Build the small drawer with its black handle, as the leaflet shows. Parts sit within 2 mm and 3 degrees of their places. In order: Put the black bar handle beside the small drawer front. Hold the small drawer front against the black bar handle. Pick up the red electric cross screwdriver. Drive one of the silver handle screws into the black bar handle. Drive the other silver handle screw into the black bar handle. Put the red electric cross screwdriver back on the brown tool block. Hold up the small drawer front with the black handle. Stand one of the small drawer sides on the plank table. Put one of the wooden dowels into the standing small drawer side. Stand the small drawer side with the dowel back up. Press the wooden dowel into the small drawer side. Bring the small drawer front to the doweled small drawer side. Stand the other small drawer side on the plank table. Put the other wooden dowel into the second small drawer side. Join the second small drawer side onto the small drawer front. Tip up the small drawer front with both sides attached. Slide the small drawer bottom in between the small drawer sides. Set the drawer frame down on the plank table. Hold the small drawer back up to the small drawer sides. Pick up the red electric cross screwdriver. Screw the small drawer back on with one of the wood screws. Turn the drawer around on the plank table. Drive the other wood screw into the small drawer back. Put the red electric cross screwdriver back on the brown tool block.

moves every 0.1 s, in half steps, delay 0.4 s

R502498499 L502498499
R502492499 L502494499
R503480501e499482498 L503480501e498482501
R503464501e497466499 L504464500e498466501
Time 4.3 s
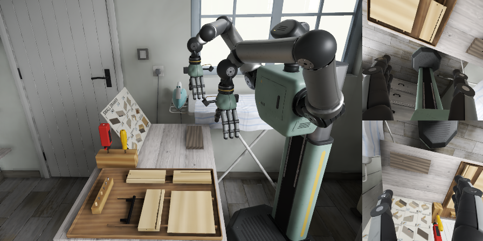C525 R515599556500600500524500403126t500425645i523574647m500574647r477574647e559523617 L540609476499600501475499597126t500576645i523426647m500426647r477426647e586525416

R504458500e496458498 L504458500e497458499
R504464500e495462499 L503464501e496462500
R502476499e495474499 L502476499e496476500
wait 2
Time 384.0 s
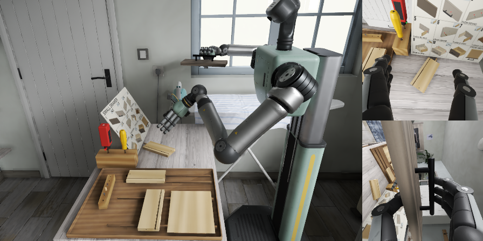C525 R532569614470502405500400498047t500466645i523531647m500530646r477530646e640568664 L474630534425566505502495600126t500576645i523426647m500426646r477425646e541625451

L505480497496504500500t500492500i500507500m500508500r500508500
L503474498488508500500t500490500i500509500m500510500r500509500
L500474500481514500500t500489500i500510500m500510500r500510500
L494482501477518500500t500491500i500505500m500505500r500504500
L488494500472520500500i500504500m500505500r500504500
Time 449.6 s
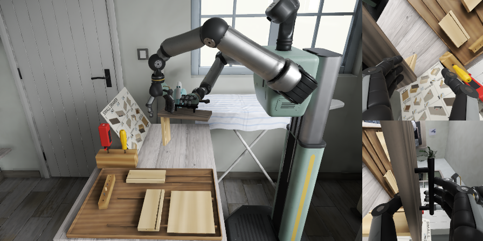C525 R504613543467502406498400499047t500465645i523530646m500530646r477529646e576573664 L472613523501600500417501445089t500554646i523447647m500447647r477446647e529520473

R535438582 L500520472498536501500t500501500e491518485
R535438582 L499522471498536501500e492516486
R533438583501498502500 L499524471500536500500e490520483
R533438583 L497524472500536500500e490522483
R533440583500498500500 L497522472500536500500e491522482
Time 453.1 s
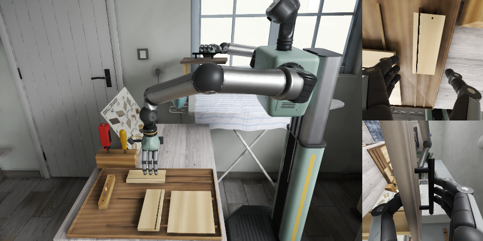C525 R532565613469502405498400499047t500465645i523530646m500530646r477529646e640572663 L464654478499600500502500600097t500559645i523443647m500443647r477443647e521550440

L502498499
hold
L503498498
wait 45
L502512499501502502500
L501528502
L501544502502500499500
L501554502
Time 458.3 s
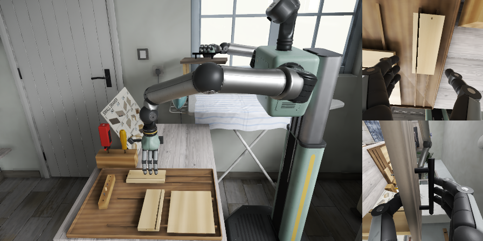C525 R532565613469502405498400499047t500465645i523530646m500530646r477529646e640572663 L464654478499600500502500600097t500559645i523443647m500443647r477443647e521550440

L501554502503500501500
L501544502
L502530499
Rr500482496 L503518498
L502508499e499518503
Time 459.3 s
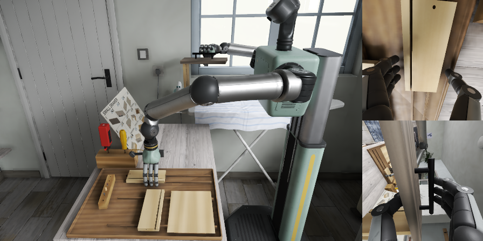C525 R532565613469502405498400499047t500465645i523530646m500530646r477530646e640572663 L463671479499600501503499600097t500558645i523443647m500443647r477443647e519562442

Li500506500m500504499r500504499
Li500506500m500505500r500505500
Lt500498500i500506500m500506500r500506500
Lt500497500i500506500m500506500r500506500
Lt500497500i500506500m500506500r500506500
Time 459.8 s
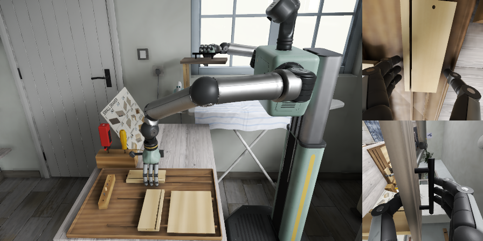C525 R532565613469502405498400499047t500465645i523530646m500530646r477530646e640572663 L464671479499600501503499600090t500555645i523447646m500446646r477446646e519562442

Lt500496500i500506500m500506500r500506500
Lt500496500i500501500m500506500r500506500
Lt500495500m500506500r500506500
Lt500495500m500505500r500505500
Lt500500501m500500501r500501500
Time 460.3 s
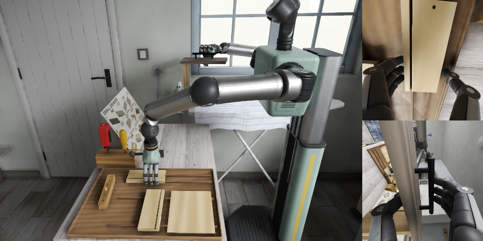C525 R532565613469502405498400499047t500465645i523530646m500530646r477530646e640572663 L464671479499600501503499600078t500551645i523456646m500455646r477455646e519562442

Lt500486500i500508500m500507500r500507500
Lt500471496i500516499m500515499r500514499
Lt500459490i500521497m500521496r500521497
Lt500461490m500521496
L502498496t500460490i500521497m500523496r500523496
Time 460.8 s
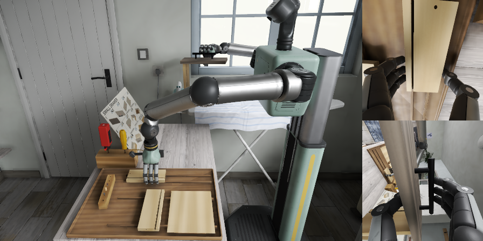C525 R532565613469502405498400499047t500465645i523530646m500530646r477530646e640572663 L463671479499600501503499600071t500548645i523458646m500459647r477459646e519562442

hold
hold
hold
hold
hold
hold
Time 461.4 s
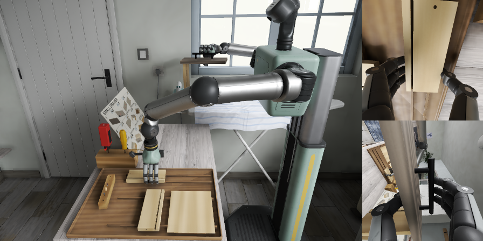C525 R532565613469502405498400499047t500465645i523530646m500530646r477530646e640572663 L464671479499600501503499600068t500546645i523459646m500460647r477460646e519562442

hold
L502488499
L502476499
L502452499
R503496498 L503432498
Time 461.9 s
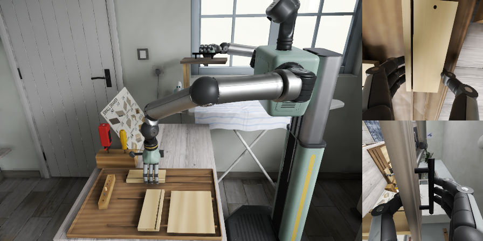C525 R532565613469502405498400499047t500465645i523530646m500530646r477530646e640572663 L464671479499600501503499600068t500546645i523459646m500460647r477460646e519562442

L503418501501496502500
L504420502504492502500
L505434509508486505500
L507454512511480507500
L509472515515476510500
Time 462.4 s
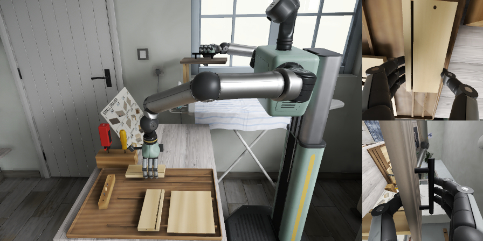C525 R532565613469501405498400499047t500465645i523530646m500530646r477530646e640572663 L464660479498600501502499600068t500546645i523459646m500460647r477460646e520553439

L510482517516472511500
L512486521517470513500
L511486522519470512500
L510484520520470509500
L510486520521470508500
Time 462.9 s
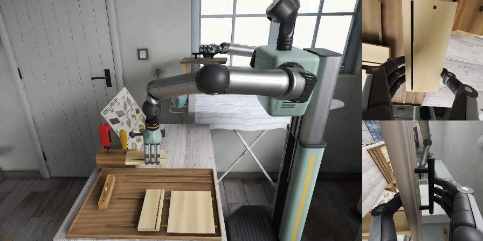C525 R532565613469501405498400499047t500465645i523530646m500530646r477530646e640572663 L465646483491599510485489598068t500546645i523459646m500460647r477460646e525550429

L512488521523472507500
L512488521523472507500
L510486520523472507500
L510488520522472505500
L511488519524472504500
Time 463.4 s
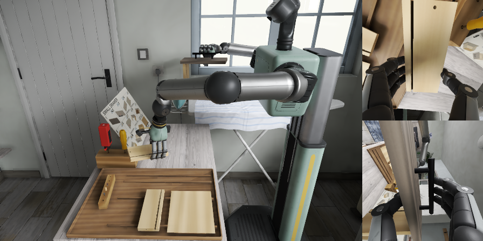C525 R532565613469501405498400499047t500465645i523530646m500530646r477530646e640572663 L467643489477595523460469586068t500546645i523459646m500460647r477460646e531554418

L512490521525474503500
L510490520525474503500
L511492519525474503500
L511492519527476502500e515516482
L510492520527476502500e515520482
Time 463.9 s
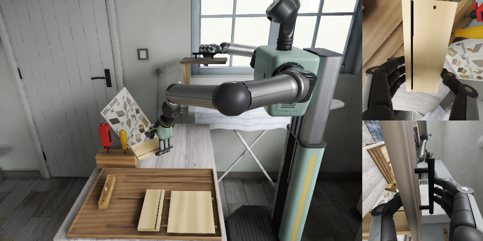C525 R532565613469501405498400499047t500465645i523530646m500530646r477530646e640572663 L469639495464587535441450564068t500546645i523459646m500460647r477460646e536559410

L510492520529476501500e515524482
Re497500502 L511494519529478501500
L511496519529480501500
L510494520531480500500
L512498521531480498500
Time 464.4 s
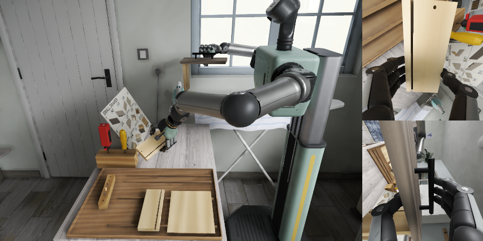C525 R532565613469501405498400499047t500465645i523530646m500530646r477530646e640572663 L470637502453576545430437534068t500546645i523459646m500460647r477460646e540565405

L510496520531480498500
L511500522531482498500
L510500520531482498500
L510498520533484497500
L510500520533484497500
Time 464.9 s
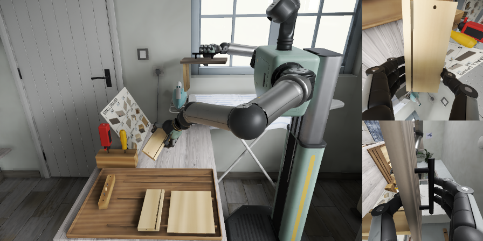C525 R532565613469502405498400499047t500465645i523530646m500530646r477530646e640571664 L472636508444562555426433500068t500546645i523459646m500460647r477460646e544573401

L510502520533484497500
L511502519535486496500
L511502519535488496500
L510502520535488496500
Ri500481495 L508504521535490496500
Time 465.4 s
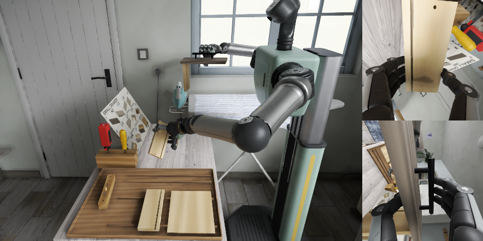C525 R532565613469502405498400499047t500465645i523530646m500530646r477530646e640571664 L474637514436546561426441468068t500546645i523459646m500460647r477460646e547583401

L511504522535492496500
L510504520535492496500e500540519
L510506520536492494500
L511506522536494494500
L511506522536496494500
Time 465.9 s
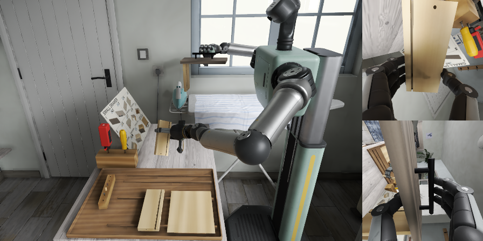C525 R532565613469502405498400499047t500465645i523530646m500530646r477530646e640571664 L476638521431529567428460443068t500546645i523459646m500460647r477460646e549595403

L510506520535496493500
L509510518532496495500
L507518515526498496500
L506526510519498496500
L505528504
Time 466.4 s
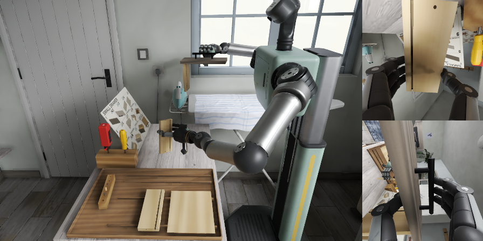C525 R532565613469502405498400499047t500465645i523530646m500530646r477530646e640572664 L478639527429510569430486430068t500546645i523459646m500460647r477460646e550607410

L504524500503500501500
L502512496
Le493498504
hold
L502498499
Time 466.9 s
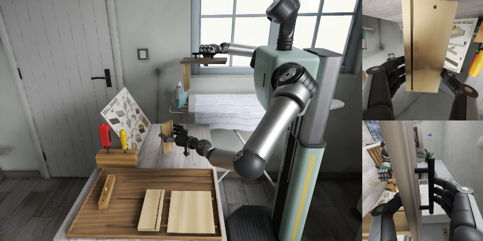C525 R532565613469502405498400499047t500465645i523530646m500530646r477530646e640572664 L479646530428500569431501428068t500546645i523459646m500460647r477460646e552615415

hold
hold
hold
hold
hold
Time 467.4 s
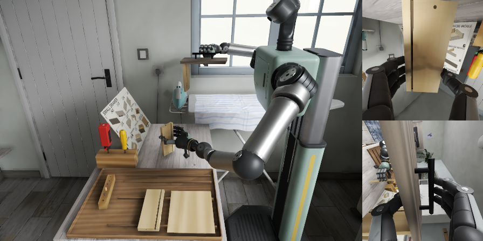C525 R532565613469502405498400499047t500465645i523530646m500530646r477530646e640572664 L479647530428500569431501428068t500546645i523459646m500460647r477460646e551615415

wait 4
L502502499
L502506499498502501500
L501510497
L501512497498502501500
L503508498
L503504498
hold
hold
L501504497499500498500
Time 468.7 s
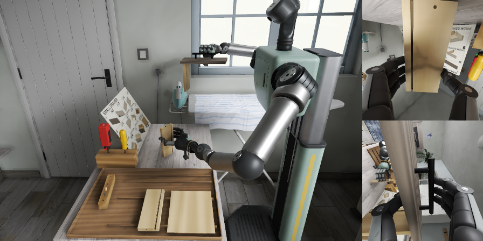C525 R532565613469502405498400499047t500465645i523530646m500530646r477530646e640572664 L479650530429500570430499429068t500546645i523459646m500460647r477460646e551616416

hold
hold
hold
hold
hold
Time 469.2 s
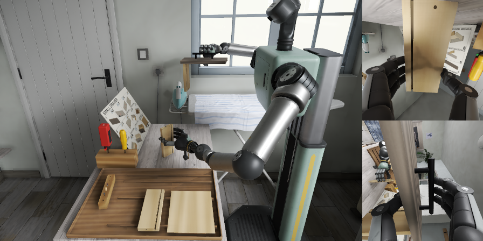C525 R532565613469502405498400499047t500465645i523530646m500530646r477530646e640572664 L479650530429501570430499429069t500547645i523459647m500459647r477459646e551616416

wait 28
Lt500475496i500513499m500515498r500514498
Lt500496500i500502500m500503500r500502500
Lt500501500i500499500m500499500r500499500
hold
Lt500501500m500499500
Li500499500r500499500
Lt500503500i500496500m500496500r500496500
L502498496t500507500i500490500m500490500r500490500
Lt500510500i500488500m500488500r500488500
Lt500511500i500488500m500488500r500488500
Li500492500r500492500
Lt500504500
